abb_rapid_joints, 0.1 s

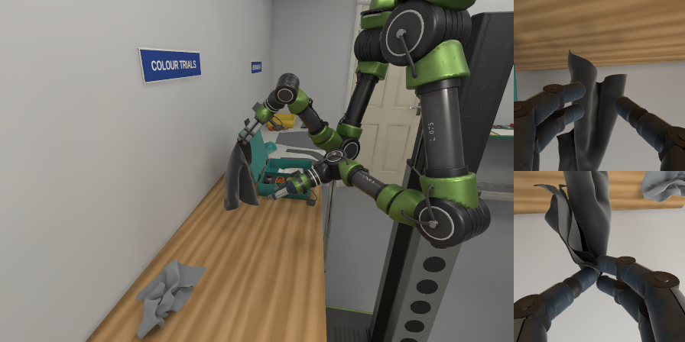R joints -35 10 129 -47 -109 -78, 527 -25 1232, 61 27 -74, -22 96 16, 0, tips 0 -11 144, 12 5 146, -12 4 148. L joints -53 -28 124 -62 -79 -36, 398 55 1061, 75 -33 -58, 40 92 0, 28, tips 0 23 145, 12 -22 147, -12 -22 147. Torso joints 799. Base. Camera 290 879 1494, 19 -90 -38, -98 -20 0
T_ROB_R: MoveAbsJ [-34.7,9.9,128.8,-46.8,-109.2,-78.0], vmax, fine, tool0;
T_ROB_R: g_MoveTo 0.0;
T_ROB_R: Set_thumb [0.0,-11.0,144.4];
T_ROB_R: Set_index [11.5,5.3,145.7];
T_ROB_R: Set_middle [-11.5,3.6,147.6];
T_ROB_L: MoveAbsJ [-52.9,-28.3,124.1,-62.1,-79.3,-36.4], vmax, fine, tool0;
T_ROB_L: g_MoveTo 27.8;
T_ROB_L: Set_thumb [0.0,23.0,145.4];
T_ROB_L: Set_index [11.5,-21.9,146.6];
T_ROB_L: Set_middle [-11.5,-21.9,146.9];
Set_torso [798.6];
Set_base [0.0,0.0,0.0];

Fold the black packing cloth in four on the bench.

T_ROB_R: MoveAbsJ [-34.7,9.9,129.0,-46.8,-109.2,-78.1], vmax, fine, tool0;
T_ROB_R: Set_thumb [0.0,8.2,135.0];
T_ROB_R: Set_index [11.5,-8.7,139.0];
T_ROB_R: Set_middle [-11.5,-15.2,138.0];
T_ROB_L: MoveAbsJ [-61.3,-19.1,113.3,-64.8,-92.7,-26.6], vmax, fine, tool0;
T_ROB_L: g_MoveTo 27.7;
T_ROB_L: Set_thumb [0.0,23.0,145.3];
T_ROB_L: Set_index [11.5,-22.1,146.6];
T_ROB_L: Set_middle [-11.5,-21.6,146.8];
Set_base [0.0,-0.1,0.0];
